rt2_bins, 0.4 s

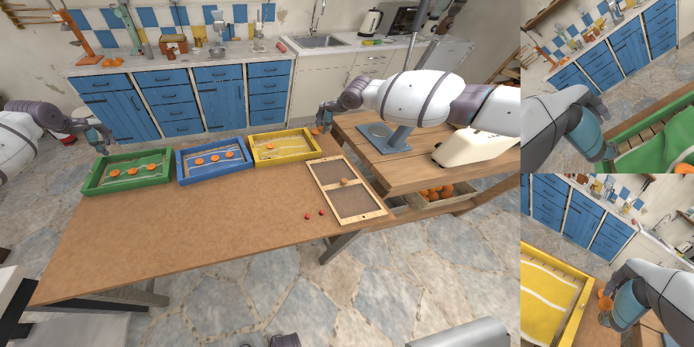R 847 -461 96, 1 0 -100, 100 -9 1, 31, tips 21 32 153, 30 84 154, 6 82 154. L 915 520 94, -1 -1 -100, -100 -2 1, 50, tips 21 -23 153, 30 -93 154, 6 -94 155. Base. Head -12 50. Camera 207 -16 601, 63 -13 -77, -21 -98 0

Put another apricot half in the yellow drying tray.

0 130 184 140 128 128 134 221 128 128 128 128 128 128 128 128 128 128 128 128 128 128 128 147 128 128 128 128 128 128 128 128 128 128 128 128 128 128
